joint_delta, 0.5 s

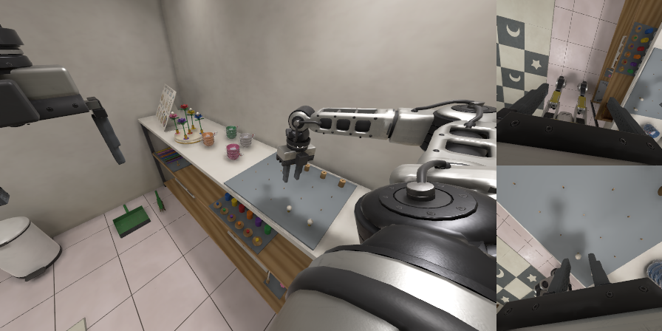R joints 63 98 -70 108 -89 82 37, 316 -489 140, 0 -1 -100, -44 -90 0, 34. L joints 125 9 -95 80 124 -96 71, 403 -14 370, 0 0 -100, 0 -100 0, 110. Torso joints 415. Base. Head -45 35. Camera 102 -62 505, 58 -58 -57, -71 -71 0

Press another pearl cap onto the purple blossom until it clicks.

R442534426582459369628500 B500500500
